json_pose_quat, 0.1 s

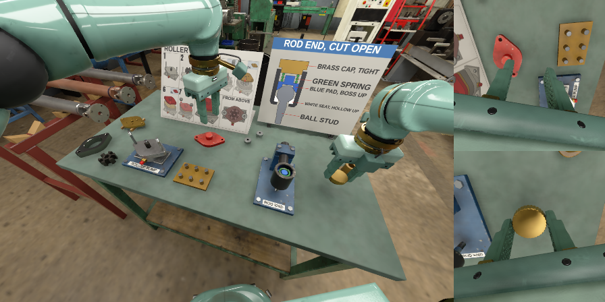R 368 -346 77, 1 0 -100, -34 -94 0, 45. L 563 -17 171, 0 0 -100, -72 69 0, 43. Base. Camera 183 -12 422, 67 -10 -73, -14 -99 0
{"right": {"position": [0.368, -0.346, 0.077], "rotation": [0.002, -0.985, 0.171, -0.004], "gripper": 0.045}, "left": {"position": [0.563, -0.017, 0.171], "rotation": [0.002, -0.393, 0.919, 0.002], "gripper": 0.043}, "base": [0.000, 0.000, 0.000]}

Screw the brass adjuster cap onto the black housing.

{"right": {"position": [0.369, -0.330, 0.121], "rotation": [0.000, -0.997, 0.081, -0.004], "gripper": 0.032}, "left": {"position": [0.563, -0.016, 0.171]}}
